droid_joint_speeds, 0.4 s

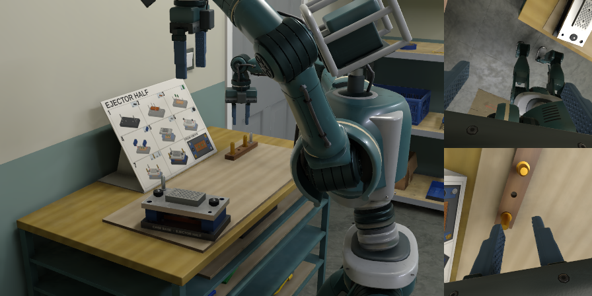R joints 116 75 -117 72 -83 91 -112, 441 -565 141, 0 0 -100, -95 -30 0, 34. L joints -15 147 54 79 145 -115 38, 347 230 496, 0 0 -100, 0 -100 0, 110. Torso joints 414. Base. Camera -13 1266 713, 26 -91 -34, -96 -27 0

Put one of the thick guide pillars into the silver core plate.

[-0.17, 0.00, -0.01, -0.30, 0.04, -0.14, -0.18, 0.69, 0.00, 0.00, 0.00, 0.00, 0.00, 0.00, 0.00, 0.00, 0.000, 0.000, 0.000, 0.000]
